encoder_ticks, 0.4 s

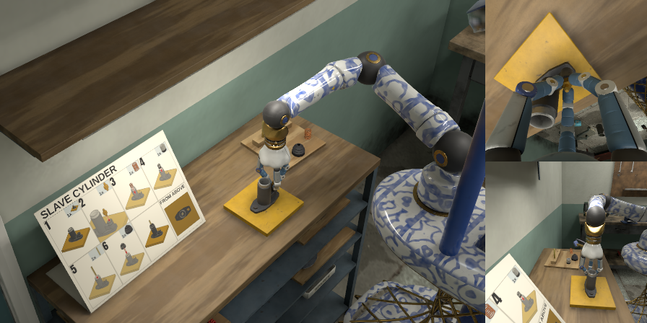R joints 12 73 85 99 107 -83 62, 441 288 72, -1 1 -100, -92 -40 1, 11, tips 0 -13 147, 14 5 147, -8 9 147. Torso joints 538. Camera -471 1300 1381, 53 -52 -67, -70 -72 0
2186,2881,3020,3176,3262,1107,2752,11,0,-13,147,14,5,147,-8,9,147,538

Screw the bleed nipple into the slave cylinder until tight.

2191,2882,3024,3182,3259,1109,2728,18,0,-17,146,18,6,146,-13,11,146,538
